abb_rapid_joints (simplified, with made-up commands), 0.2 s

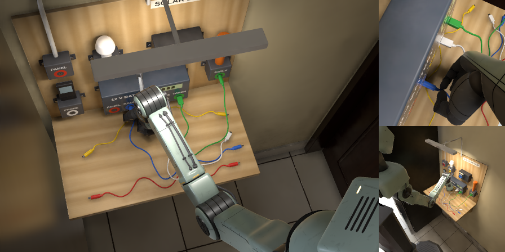R joints 7 27 82 -2 -99 120, 715 -60 992, 50 43 -75, -37 -67 -64, 0, tips 22 44 128, 24 68 130, 8 53 90, -13 48 79. Torso joints 789. Base. Camera 134 317 2405, 29 -32 -90, -64 -76 7
MoveAbsJ [6.8,27.2,82.5,-2.0,-98.9,119.9], v10, fine, tool0;
g_MoveTo 0.0;
Set_thumb [22.3,43.8,128.0];
Set_index [24.5,68.0,130.4];
Set_middle [8.1,52.7,89.6];
Set_ring [-13.5,48.2,79.1];
Set_torso [789.2];
Set_base [0.0,0.0,0.0];

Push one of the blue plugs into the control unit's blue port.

MoveAbsJ [7.0,28.0,81.2,-2.0,-98.5,119.7], v30, fine, tool0;
Set_thumb [22.3,44.3,128.7];
Set_index [24.5,67.0,131.4];
Set_middle [8.1,53.1,89.9];
Set_base [0.2,0.0,0.0];
